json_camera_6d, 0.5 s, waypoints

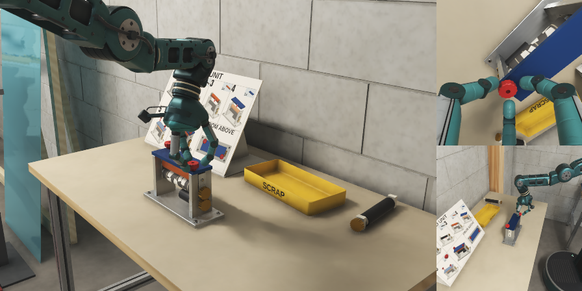R -58 35 1106, 11 87 48, 55 -45 70, 34, tips 0 -25 152, 22 13 153, -22 13 152. Base. Camera 552, 0 -94 -33
{"arm": {"position": [-0.058, 0.035, 1.106], "rotation": [-0.826, -0.186, 0.532, 0.553, -0.453, 0.699], "gripper": 0.034, "thumb": [0.000, -0.025, 0.152], "index": [0.022, 0.013, 0.153], "middle": [-0.022, 0.013, 0.152]}, "base": [0.000, 0.000, 0.000]}

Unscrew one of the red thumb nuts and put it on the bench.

{"arm": {"position": [-0.058, 0.033, 1.106], "rotation": [0.210, -0.329, 0.920, 0.959, -0.116, -0.260], "gripper": 0.034, "thumb": [0.000, -0.025, 0.153], "index": [0.022, 0.013, 0.152], "middle": [-0.022, 0.012, 0.152]}, "base": [0.000, 0.000, 0.000]}
